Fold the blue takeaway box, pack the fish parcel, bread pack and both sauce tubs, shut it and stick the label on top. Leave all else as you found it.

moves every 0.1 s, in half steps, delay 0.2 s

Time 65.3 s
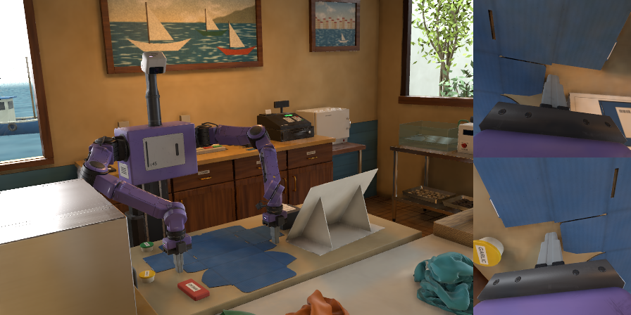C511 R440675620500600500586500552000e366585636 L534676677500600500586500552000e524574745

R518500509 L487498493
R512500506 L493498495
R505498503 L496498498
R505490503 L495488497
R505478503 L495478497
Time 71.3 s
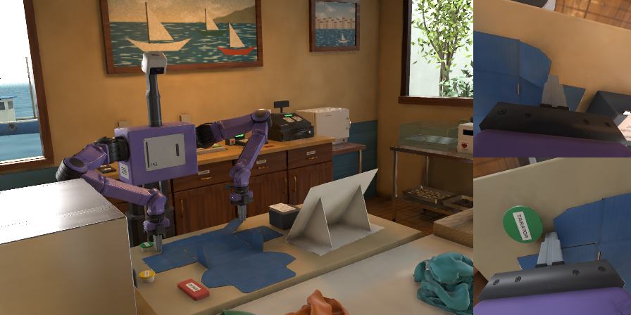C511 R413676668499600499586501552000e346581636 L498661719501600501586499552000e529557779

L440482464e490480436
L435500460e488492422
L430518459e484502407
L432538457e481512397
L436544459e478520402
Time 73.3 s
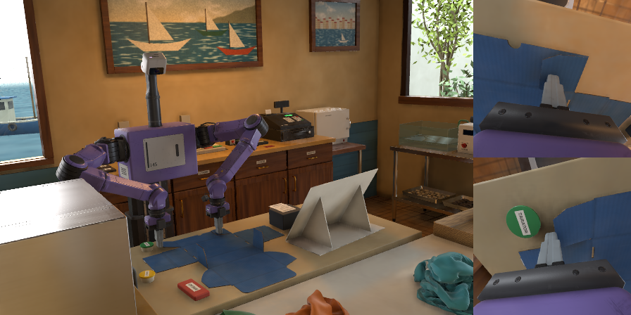C511 R415668670499600499586501551000e347577636 L474673705501600500586499552000e522561744

R554450531
R562466535e564486497
R564482538e574494499
R570502541e585510503
R571512540
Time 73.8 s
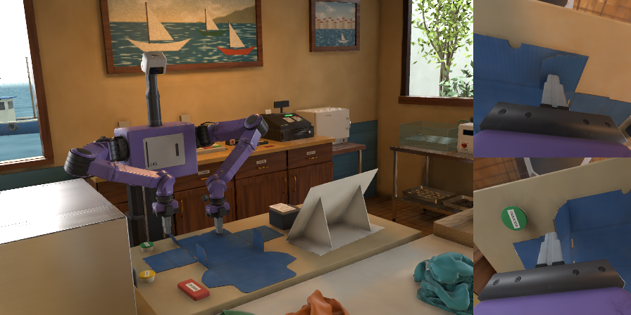C511 R425658676499600500586501551000e359572635 L474673705500600500586500552000e522561744

R568526540
R563538537 L500498500
R554550531e567538516 L512464506500502500500
R543556524e554544516 L523422510500508500540e514450556
R531556519e537544514 L532390505500526500540e516434577
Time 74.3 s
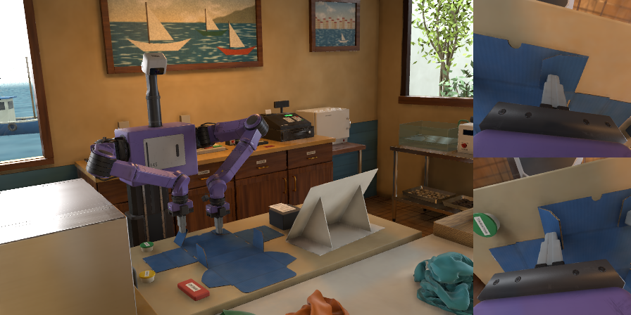C511 R440665684499600500586500551000e377576638 L475670705500600500586500551000e522560745

R520552515 L531388493500546500540e512446572
R509536508 L525418464500562500540e503472536
R501512502 L520454435502570499540e497498493
R490466490500494500500 L517484409502572499522e489516458
R479424486500486500500 L514498396502572499500e486528442
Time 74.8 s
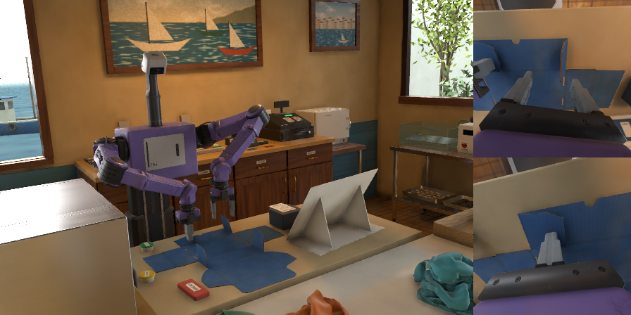C511 R443672687500600500586500552000e383583640 L481653699500600500599500517094e524551755

R476402486500466500500 L514504393500572500500e484536439
R479404494500446500540 L514506393500572500500e482540440
R482420497500430500540 L513512395500572500500e478546438
R480434498500424500540 L511518396498572501500
R477456498501424502540 L508530401498572501500
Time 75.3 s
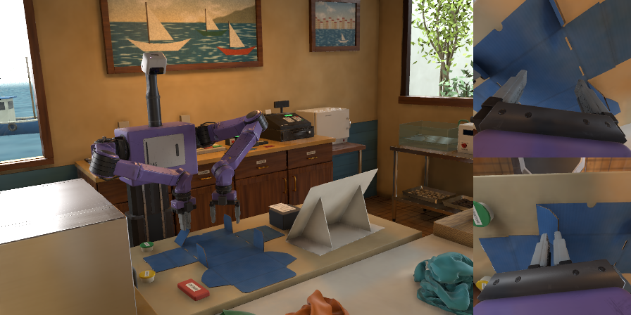C511 R439654685501600500565500576052e375573637 L484654677500600501594500465094e520559743

R477472498500424500540e473498496 L504542407497572500500
R476486499498424501513e475510495 L500554415497572500500
R475492497498424501500e472514494 L498564422497570500500
R475494497500424500500e471512495 L498572437499556498500
R473500496500424500500e468514495 L496576454499542498500
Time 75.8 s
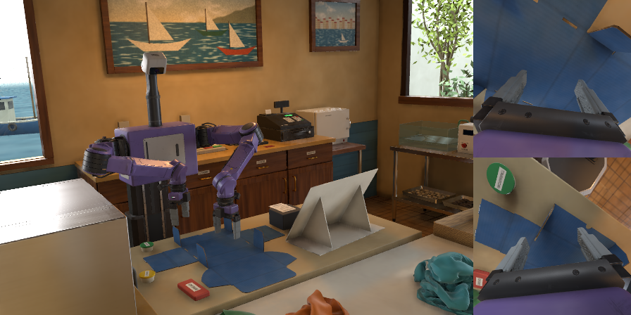C511 R434649684500600500515500599094e369572636 L484664658500600501563501423094e513571730

R475506497500426500500e473520496 L499560473
R477516498500426500500e476528499 L498538488497510500500
R483530498498430501500e483532498 L502520496
R487546497500436500500e488540502 L501516502
R493566498500456500500e498546504 L503518500
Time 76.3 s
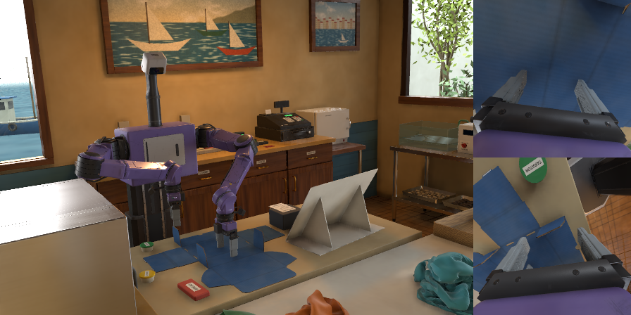C511 R429651684500600500466500594094e363577635 L483674654500600501552500414094e508581725

R497576497e501548504 L500524500
R499558498e504536505
R500532500500498500500e503522503 L500520500
R502510496
hold
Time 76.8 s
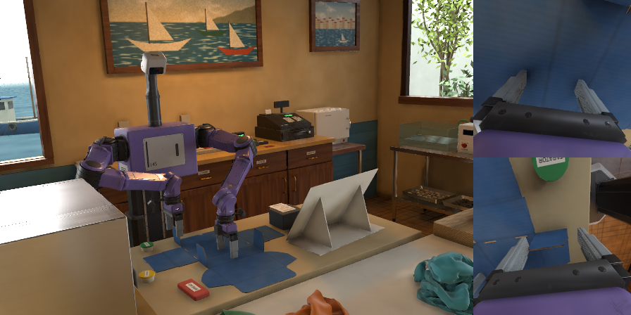C511 R428663684500600500448500586094e363585636 L484675654500600500552500414094e508582724

hold
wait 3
R503502495
R505502493
hold
hold
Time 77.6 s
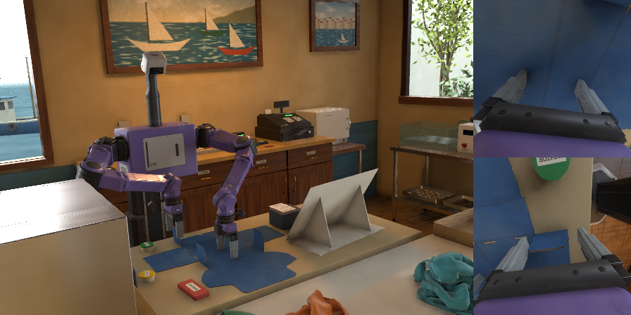C511 R428664683500600500448500585094e363585636 L484675654500600500552500414094e508582724

hold
R503504497500502500500
R504506499
R506508501
R506510498
R511508486
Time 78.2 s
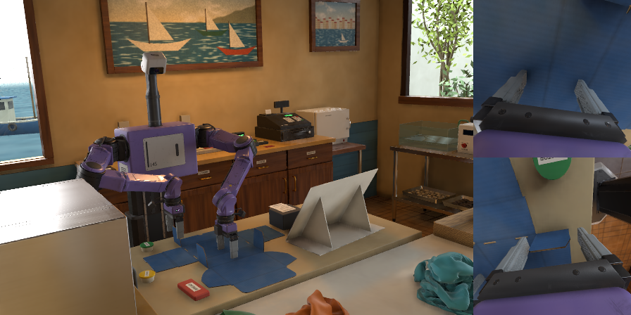C511 R429664683500600500449500586094e364585636 L484675654500600500552500414094e508582724

R519504472
R520492468
R519482469
R519470469
R523466461e492482496
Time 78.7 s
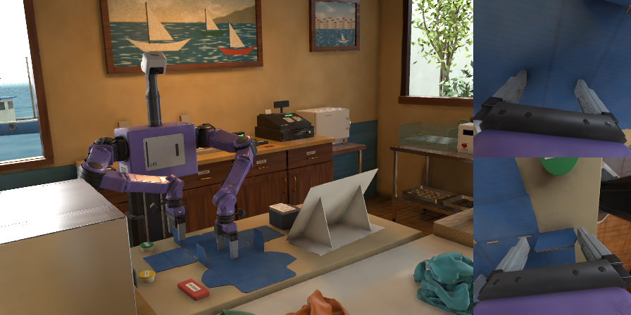C511 R432664680500600501449500586094e364584636 L484675654500600500552500414094e508582724

R528464452e496482498
R532468444e496486498
R535472438497502500500e502486499
R534480444
R519494485495502497500
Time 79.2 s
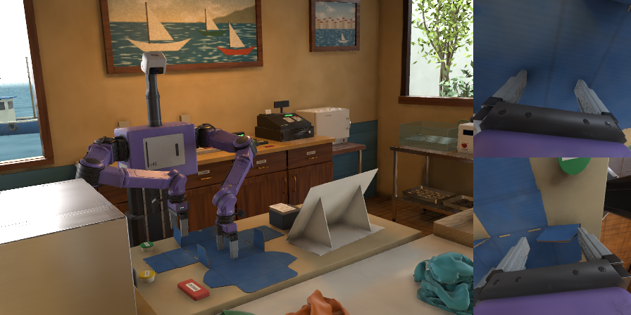C511 R436656672500600501449499586094e364581636 L484675654500600500552500415093e508582724

R503508536491500495500
R503524583484500490500e546506506
R513534605481500489500e579520516
R536548608481500489500e605530525
R554558595485500491500e615540538
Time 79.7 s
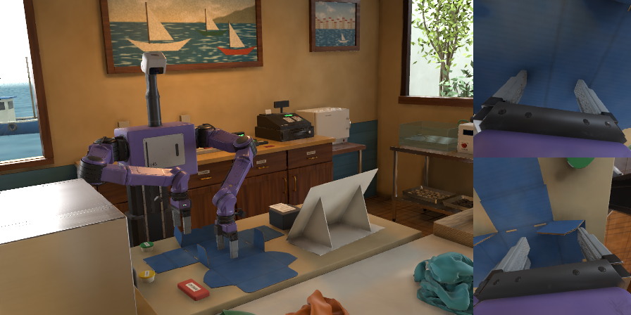C511 R439658680503600494450507586094e371581637 L484675654500600500552500415093e508582724

R565570571e602550543 L500520500500502500500
R565574548
R554556513
R539530484
R527500470503498500500
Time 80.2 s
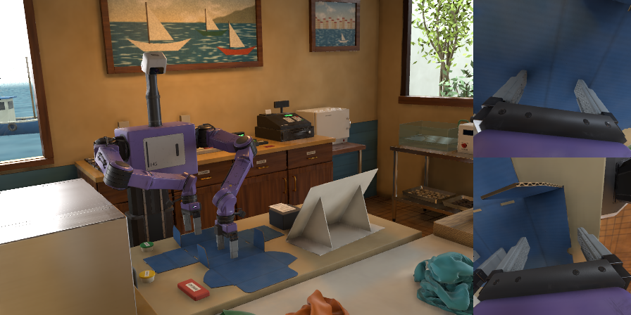C511 R450671695507599487450514586094e391590645 L484675654500600500552500415093e507582724

R517482473507500502500
R512466477511500504500e484488490
R514458473512500506500e483486488
R517460471515500509500
R517466471515500509491
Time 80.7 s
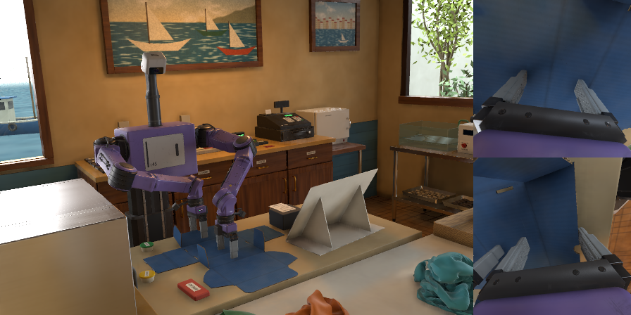C511 R454667691504600493449508586094e389588644 L484675654500600500552500415093e507582724

R514474476512502506500
R509482480505502503475
R506488488
R506496488500502500474
R504498492
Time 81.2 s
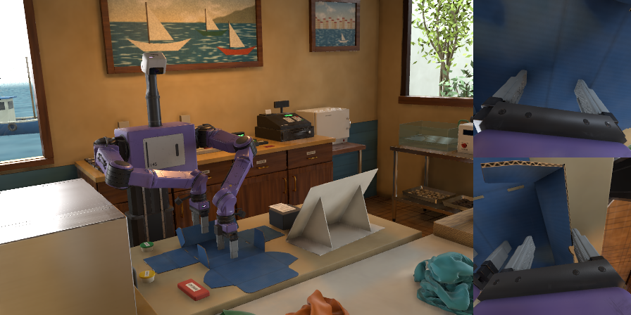C511 R455662688500600500449500586061e388586643 L484675654500600500552500414094e507582724

hold
hold
R502502493498500501477
hold
hold
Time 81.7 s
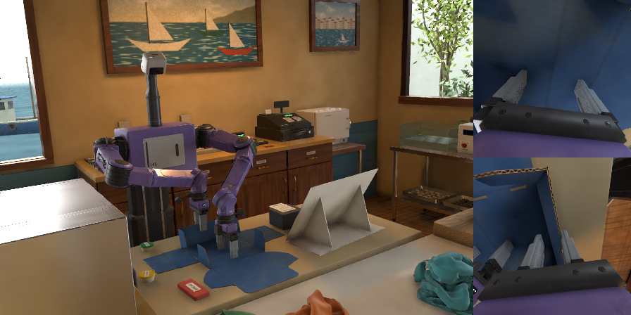C511 R456661688500600501449500586012e388586643 L484675654500600500552500414094e507582724

hold
R502502493500500500488
hold
hold
hold
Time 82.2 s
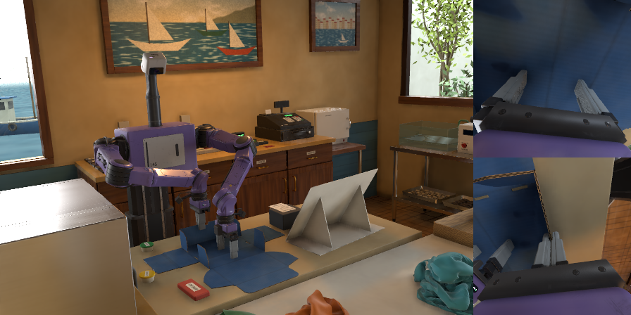C511 R456661687501600499449501586003e388585643 L484675654500600500552500414094e508582724

R496504501
R496508501
R496514501
R496520501
R496526501
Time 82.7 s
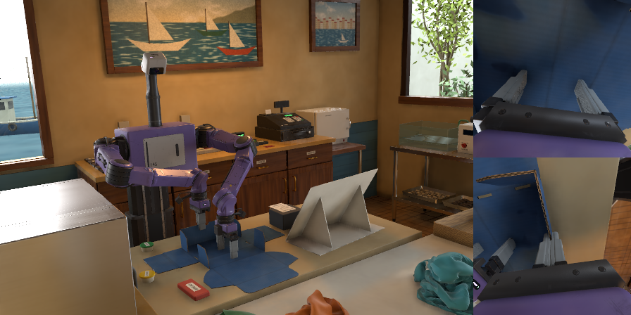C511 R456661687502600498448503585003e388585643 L484675654500600500552500414094e508582724

hold
hold
R496528501
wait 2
L515486503
L534458504
L571444505e536470532
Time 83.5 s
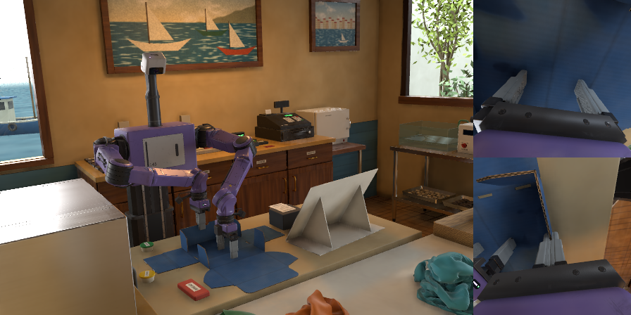C511 R456661687502600497448504585003e388585643 L484675654500600500552500414094e508582724

L596450504e537478537
Re494522502 L615468515e542492543
L621480523e539492545
L618490538e543496553
L607498550e542494558
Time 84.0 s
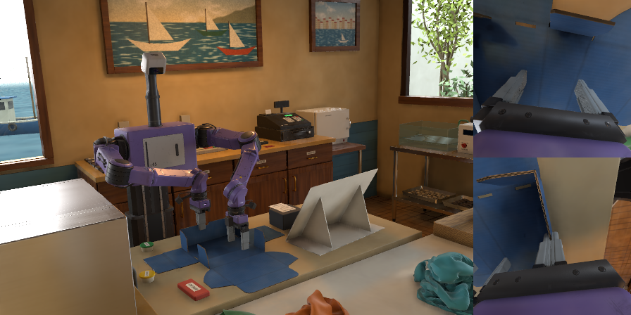C511 R456661687502600497448503585003e388585643 L502666657500600500551500414094e516578732

L567502554500498500500e538496557
L523502548500496500500
L495496535
L488488523
L486482521
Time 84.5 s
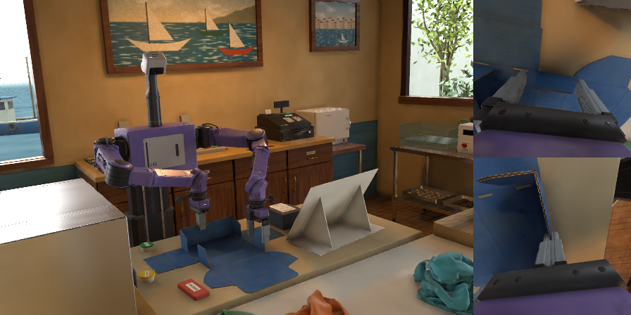C511 R457661687502600498448503585003e388586643 L515664666500600499553499415094e523576743

L485478525503500500496
L483474529
L481474534504500502491
R497528500 L476474537
L474478541505500503494
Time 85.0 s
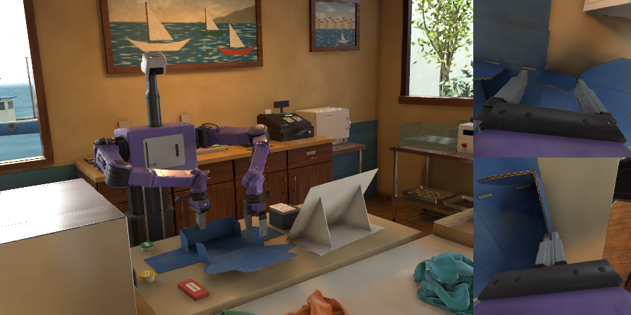C511 R456661687501600499446502584003e388586643 L512659671502600498553497415086e525571748

L471484544
L471492547e511494530
L469500551
L467506552
L469512551
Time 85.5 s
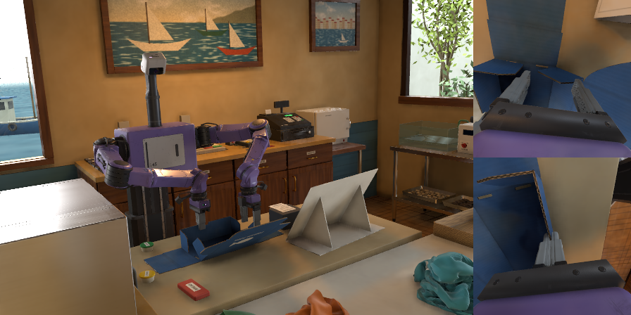C511 R456661687501600499446502584003e388586643 L508654678502600498553498415081e528567755

L472518545
L476518543
L479518538
L484520528
L490518516
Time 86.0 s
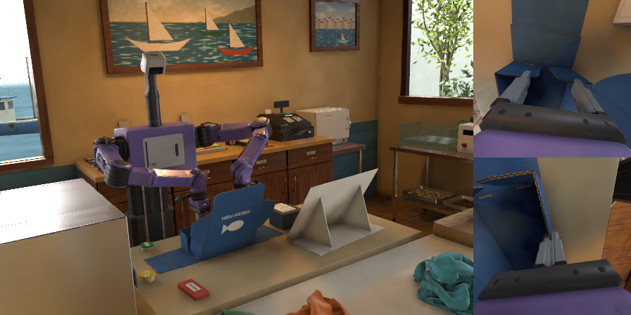C511 R456661687502600499446502584003e388586643 L501654689501600499553498415080e529566761

hold
L498512501
hold
hold
L502512499
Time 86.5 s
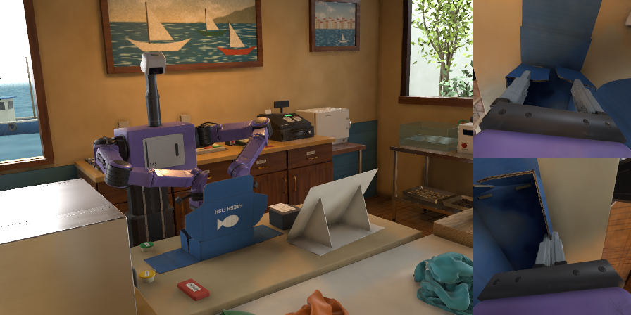C511 R456661687502600499446502584003e388586643 L499655691501600499553499415080e529566762

R499526498504508505517
R499522498
R499506496503508503500 L503512497
R494450489501514502500
R486412480500520500500e475440482 L502514499
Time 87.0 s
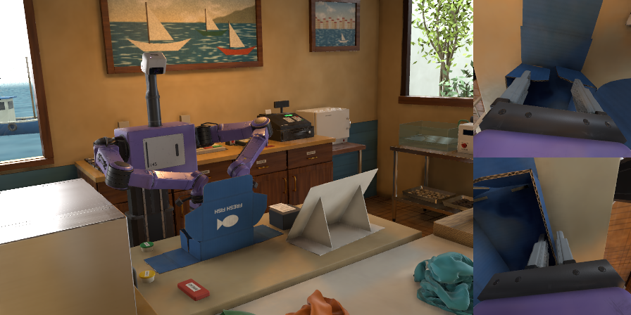C511 R456662687500600500449500586020e388587643 L499655691501600499553499415080e529566762

R472414466500532500500e454440475
R459440453500540500500e439460475
R445472442501546502500 Le502512499
R440488435501548502500
R437498432501548502500
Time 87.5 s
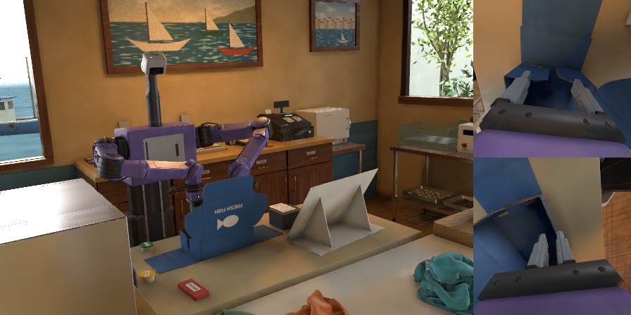C511 R449649680501600500469501595020e379577638 L499655691501600499553499415080e529566761

R437500432501548502500
R437502432501548502500e416488491
R439502434500550500500e414492495
R439506434501550502500e420498500
R440510433500548503480e419502501
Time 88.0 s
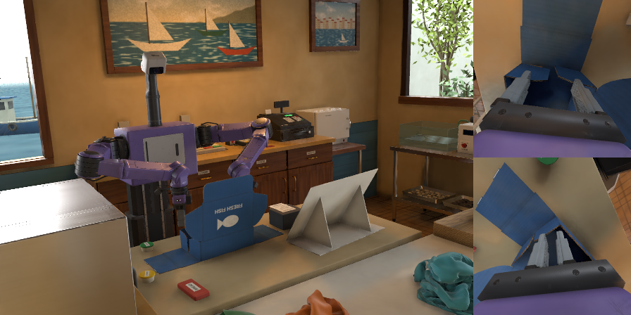C511 R436649666501600500504500600020e360574635 L499655691501600499553499415080e530567762

R442516431500548503500
R443522430498548501500
R445530429500548500500
R447534428500548500500
R448540426500548500500
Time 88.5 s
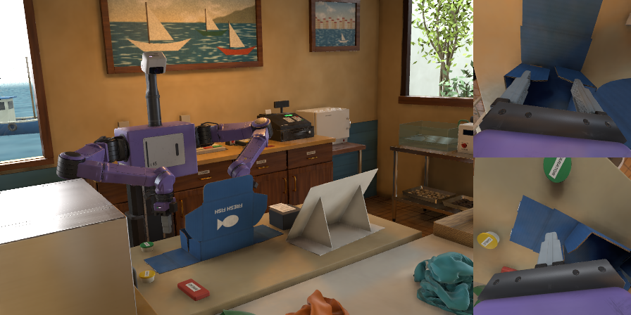C511 R422652651501600500542500591000e344575637 L499655691501600499553499415080e530567762

R448544426500550500500e449518516
R449546428501550502500e453520515
R451548429501548502500
R457558437498546501500
R467572450498542501500
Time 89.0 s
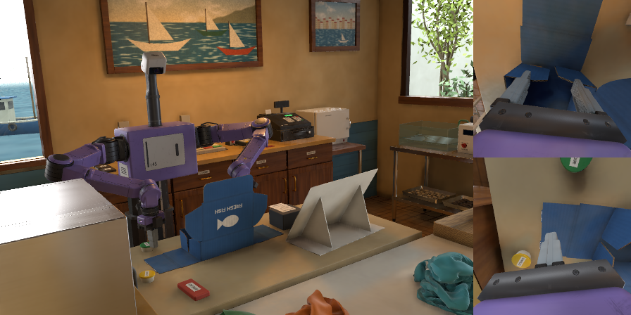C511 R412660637500600501569499572000e333578640 L499655691501600499553499415080e530567762

R480578469500532500500
R493572485500520500500
R499548496
R502526499
hold
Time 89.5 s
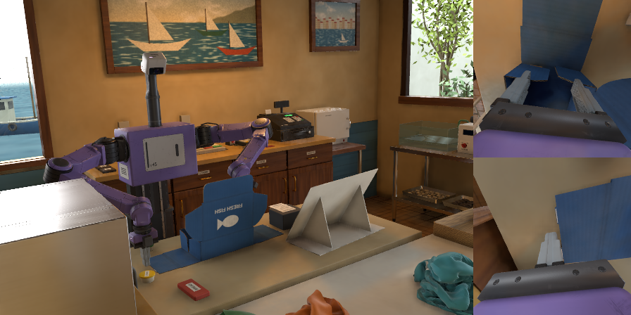C511 R407675631500600500583500556000e333582640 L499655691501600499553499415080e530568762

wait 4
R502502499
hold
hold
R509502505
R516502510
R516502510e509508498
R512500506
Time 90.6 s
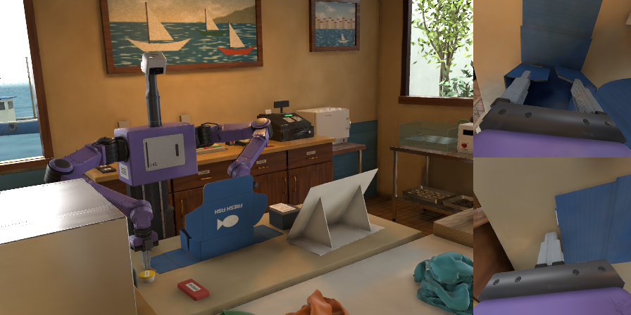C511 R408676632500600500583500556000e335582639 L499655691501600499553499415080e530568762

R507494502
R507484502502500499500
R508466504503500495500
R512450506508500488500
R523440512514500479500
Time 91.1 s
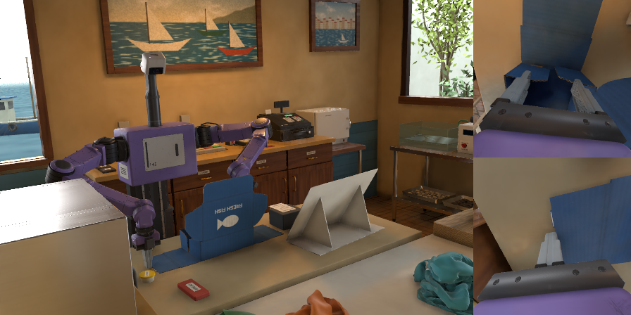C511 R409674632500600500583500556000e334582640 L499655691501600499553499415080e530567762

R532436518520500471500
R547444526524500466500
R556454534525500461500
R567476541527500460500
R568500543527500460500e498526504
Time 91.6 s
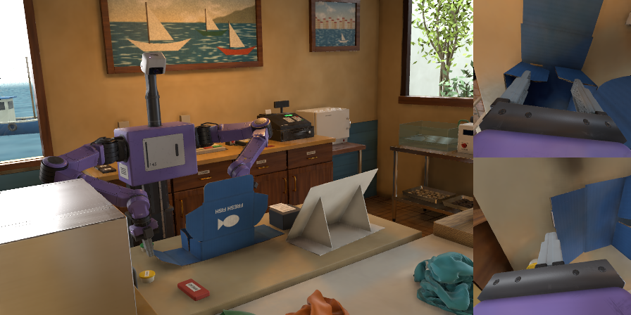C511 R415661636519597513581477554000e327579642 L499655691501600500553499415080e530567762

R555536533522500470500
R535554521513500482500
R529524517505500491500
R537476524
R543452527495504497500
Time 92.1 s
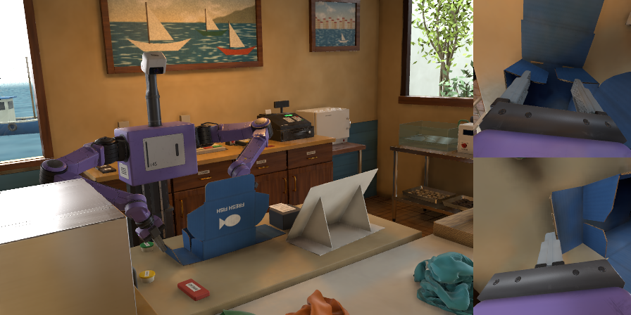C511 R424665642537590525574456550000e328584642 L499655691501600500553499415080e530567762

R543446527488506494540
R548460531488506494500
R555476536492504496540e531500488
R566490544493504495540
R577502551489506493540
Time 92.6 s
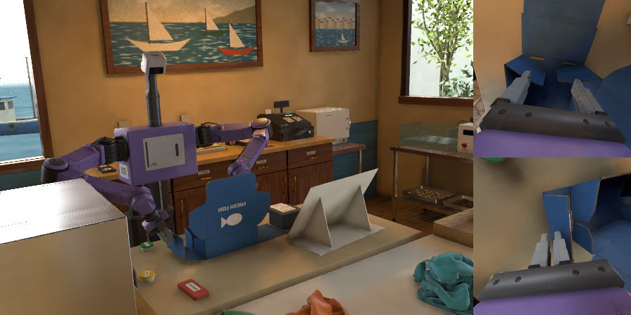C511 R433656648540590518575456550040e331581640 L499656691500600500553500415080e529567762

R584512556481508492522
R581518553475510495504e585514480 L503512500500500500500
R561528541469510500500e584518486
R536536522465510508492e575520491
R513540507463508517500
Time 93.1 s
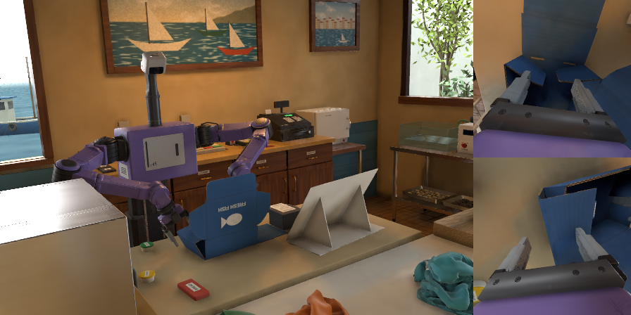C511 R448659658544590504576460551084e347583637 L499656691500600499553499415080e530568762

R502546499463504527487
R491550492465502536500
R487546487468500536488
R488532489473500530500 L500510500
R484532487480500524490
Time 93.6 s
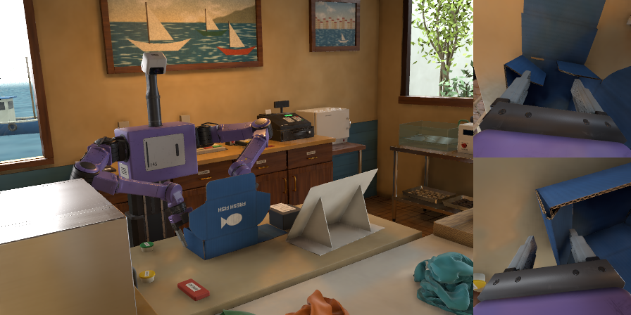C511 R450666660532593482582483555053e363584636 L500656690500600500553500415080e529568762

R479532484487500518500
R478526482491500515484e510510502
R475524479493502513500
R478520482494502512483
R483516485
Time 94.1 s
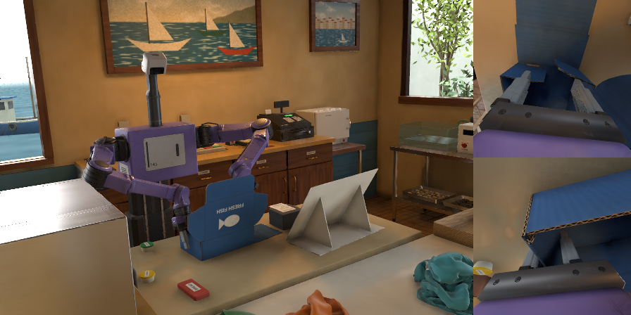C511 R448669658520594472583499556030e369585637 L500656691500600500553500415080e529568761

hold
R494512492
R494512492497502505500
L500508500
R494516492
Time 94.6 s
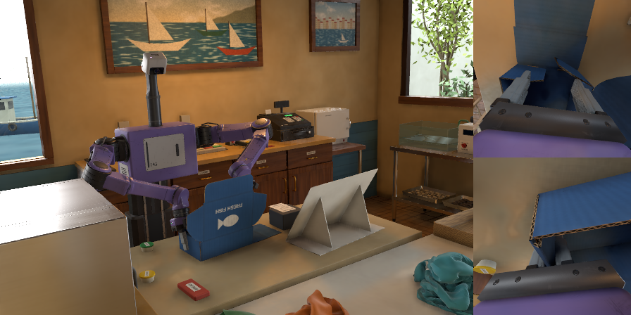C511 R446670657518594471582502557016e368585637 L499656691500600500553500415080e529568761

R497522493
R495532494
R495538494
R497540493
R497540493
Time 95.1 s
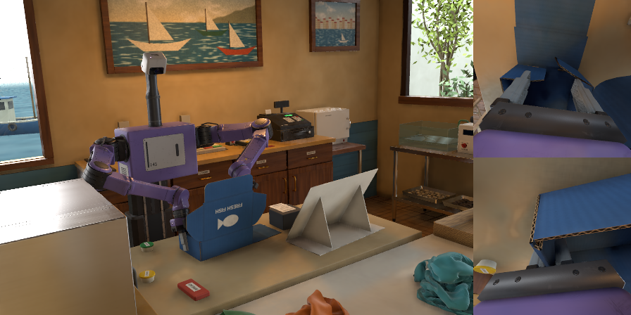C511 R446672657517594470582503557016e369586637 L499656691500600500553500415080e529568762

R497538493
hold
R498536491496502501503
R498536491
hold
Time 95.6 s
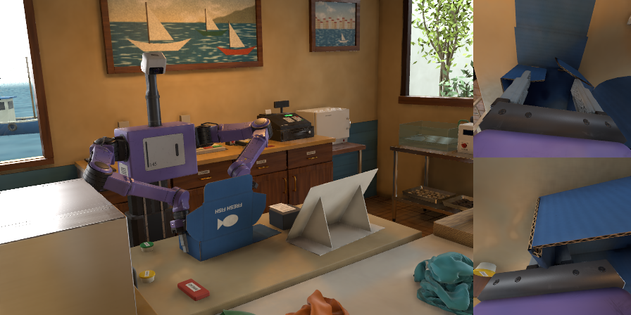C511 R445673657516594471583503556015e369586637 L499656691500600500553500415080e530568762

R498522491
R500512490
R500510490
hold
hold
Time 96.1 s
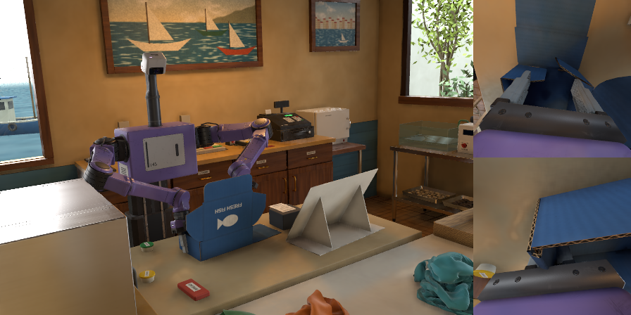C511 R445673657515595472583503556019e370585637 L499656691500600500553500415080e529568762

hold
hold
hold
hold
hold
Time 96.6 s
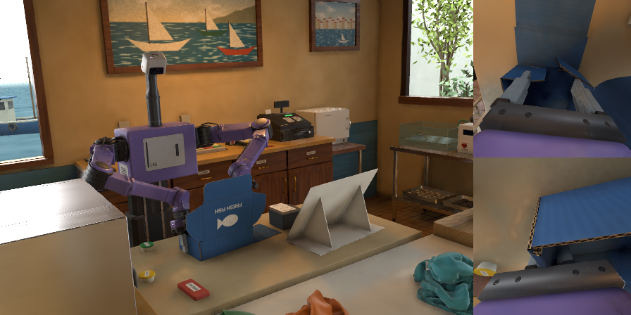C511 R445673657516594471583504556019e370585637 L499656691500600500553500415080e529568762

R499514493
hold
hold
hold
hold
